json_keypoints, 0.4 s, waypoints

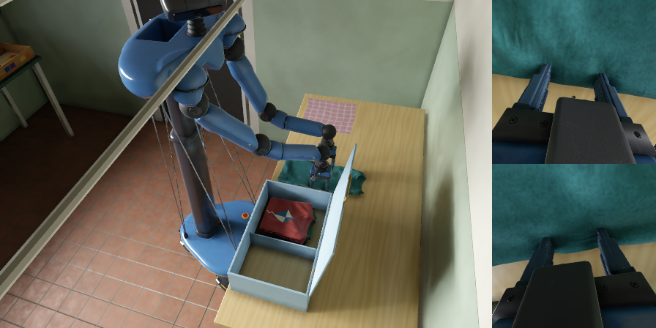R 547 54 17, 0 0 -100, 100 -2 0, 66. L 548 210 16, 0 0 -100, -100 2 0, 66. Base. Camera 690 -1263 1469, -27 66 -70, 95 31 -7
{"right": {"points": [546.4, 54.5, 136.7, 503.7, 55.1, 16.6, 589.8, 53.7, 16.8]}, "left": {"points": [547.9, 210.0, 136.4, 505.3, 210.4, 16.3, 591.1, 208.7, 16.5]}, "base": [0.0, 0.0, 0.000]}

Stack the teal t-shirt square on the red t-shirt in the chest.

{"right": {"points": [544.4, 53.3, 133.2, 507.8, 54.3, 12.7, 583.9, 53.1, 13.7]}, "left": {"points": [546.4, 210.0, 132.0, 508.9, 210.3, 11.9, 584.7, 208.9, 12.1]}, "base": [0.1, -0.1, 0.000]}
